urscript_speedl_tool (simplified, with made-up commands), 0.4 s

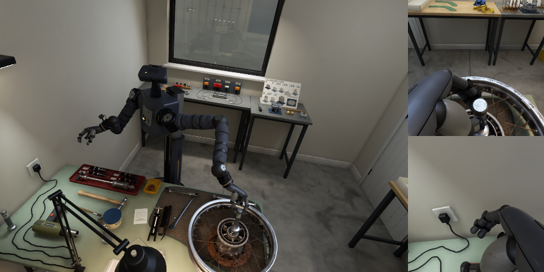R -682 903 1207, -27 57 -77, -94 0 33, 47, tips 15 16 124, 24 77 125, 6 78 125, -10 40 66, -21 39 60. L 262 871 711, 4 79 -61, -100 -2 -9, 14, tips 15 -32 124, 24 -61 125, 6 -61 125, -10 -43 56, -22 -42 51. Base. Camera 1157, 6 54 84, 99 -11 0

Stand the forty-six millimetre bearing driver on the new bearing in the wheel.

right: speedl(in_tool([0.000, 0.000, 0.000, 0.00, 0.00, 0.00]), a=5)
right: rq_move(130)
right: set_thumb([0.000, 0.000, 0.000])
right: set_index([0.000, 0.000, 0.000])
right: set_middle([0.000, 0.000, 0.000])
right: set_ring([0.000, 0.000, 0.000])
right: set_little([0.000, 0.000, 0.000])
left: speedl(in_tool([-0.008, -0.002, 0.012, 0.00, 0.00, 0.00]), a=5)
left: rq_move(253)
left: set_thumb([0.000, 0.000, 0.000])
left: set_index([0.000, 0.000, 0.000])
left: set_middle([0.001, 0.002, -0.002])
left: set_ring([0.000, 0.000, 0.000])
left: set_little([0.000, 0.000, 0.000])
set_base([0.000, 0.000, 0.000])
